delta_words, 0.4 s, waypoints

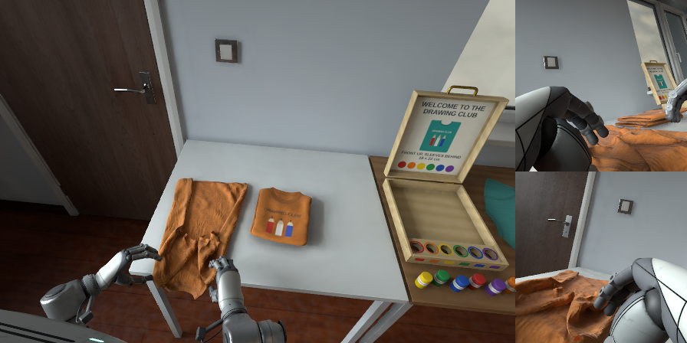R -103 826 390, -43 74 51, 9 -53 84, 48, tips 13 19 134, 25 83 135, 6 84 135, -11 84 132. L -289 824 417, 74 61 29, -29 68 -68, 48, tips 13 -18 134, 25 -83 135, 6 -83 135, -12 -83 132. Base. Camera 863, 3 70 72, 100 -4 0

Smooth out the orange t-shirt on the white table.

R right 50 up 23 near 8 tipnear 3 cw 1 tipright 2 close 1t500500500i500500500m500500500r500500500 L left 52 up 22 near 1 tipnear 3 ccw 3 tipleft 4t500501500i500500500m500500500r500500500 B500500500
